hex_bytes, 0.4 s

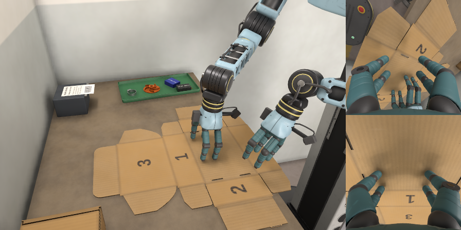R 90 535 641, -12 99 -3, 22 0 -97, 86, tips 19 -52 131, 19 51 131, -19 51 131, -19 -51 131. L 225 491 542, -38 92 -10, -62 -34 -71, 59, tips 19 38 131, 19 -37 131, -19 -37 131, -19 37 131. Base. Camera 554, 0 55 83, 100 1 0

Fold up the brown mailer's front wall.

80C8098088098047FF3888008008008008047F48008008008008008008D154074170078ECCA9368007DE80080080980280080980180080480F800800800
